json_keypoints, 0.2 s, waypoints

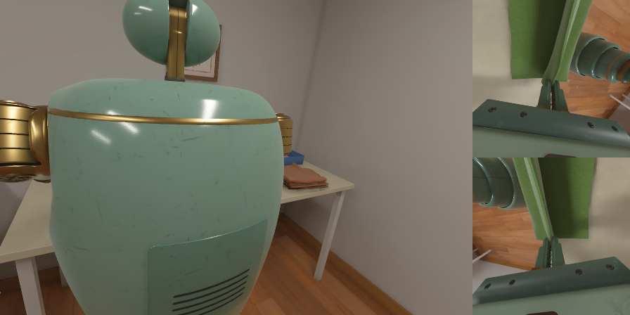R 475 -216 69, -36 -1 -93, 93 3 -36, 4. L 470 38 69, -35 -1 -94, -94 -3 35, 4. Base. Camera -394 134 564, 80 -51 -31, -50 -86 11
{"right": {"points": [518.6, -214.8, 180.7, 464.1, -216.5, 73.1, 486.7, -215.7, 64.4]}, "left": {"points": [512.0, 39.4, 181.8, 458.3, 37.7, 73.8, 481.1, 38.3, 65.2]}, "base": [0.0, 0.0, 0.000]}

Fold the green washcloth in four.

{"right": {"points": [534.7, -215.3, 161.0, 475.4, -217.0, 56.2, 493.6, -216.3, 47.8]}, "left": {"points": [528.2, 39.1, 162.1, 470.2, 37.5, 56.6, 488.4, 38.0, 48.4]}}
